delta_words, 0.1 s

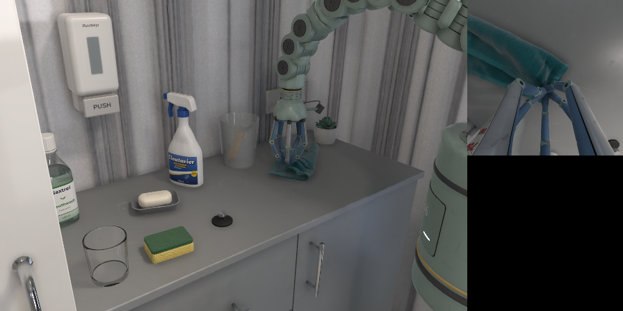R 165 486 1112, 0 100 0, -71 0 -70, 2, tips 0 -4 189, 6 -2 192, 6 8 192, -5 6 192, -5 -2 191. Camera 535, 0 39 92, 100 0 0

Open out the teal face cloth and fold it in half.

R left 6 up 2 near 7 tipaway 0 open 68t500533479i448517462m466454461r532456462l550516464
